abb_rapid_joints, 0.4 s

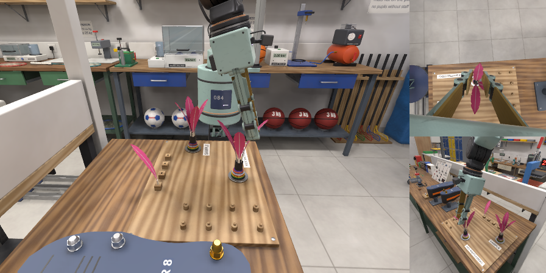R joints 4 42 97 26 41 -101, 861 40 168, 7 28 -96, 98 -22 0, 31. Torso joints 167. Camera 1383 -77 411, -89 -1 -46, -2 100 0
MoveAbsJ [3.9,41.9,97.1,25.9,41.2,-100.9], vmax, fine, tool0;
g_MoveTo 31.0;
Set_torso [166.8];

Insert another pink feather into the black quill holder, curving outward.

MoveAbsJ [4.0,42.4,97.3,26.3,40.6,-101.4], vmax, fine, tool0;
g_MoveTo 30.8;
